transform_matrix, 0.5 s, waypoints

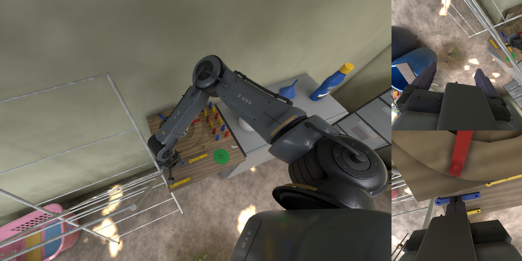R 414 -159 58, 8 -6 -100, -62 -79 0, 5. L 320 250 554, 0 0 -100, 0 -100 0, 94. Base. Head -55 62. Camera 197 -53 836, 27 -39 -88, -82 -58 0
right matrix: 0.784 -0.616 0.078 0.414 -0.613 -0.788 -0.058 -0.159 0.097 -0.002 -0.995 0.058; gripper: 0.005
left matrix: 1.000 0.000 0.000 0.320 0.000 -1.000 0.000 0.250 0.000 0.000 -1.000 0.554; gripper: 0.094
base: 0.000 0.000 0.000
head: -0.956 1.077

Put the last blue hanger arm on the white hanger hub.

right matrix: 0.394 -0.918 0.039 0.403 -0.914 -0.396 -0.091 -0.220 0.099 0.001 -0.995 0.161; gripper: 0.000
